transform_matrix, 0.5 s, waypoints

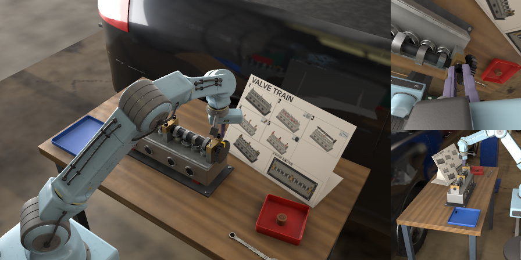R 619 -161 195, 0 0 -100, 62 -79 0, 12. Base. Camera -224 -666 1030, 63 44 -64, 57 -82 0
matrix: 0.786 0.619 -0.001 0.619 0.619 -0.786 -0.004 -0.161 -0.003 0.002 -1.000 0.195; gripper: 0.012
base: 0.000 0.000 0.000

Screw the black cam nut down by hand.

matrix: 0.914 -0.405 -0.003 0.626 -0.405 -0.914 -0.002 -0.161 -0.002 0.003 -1.000 0.194; gripper: 0.000
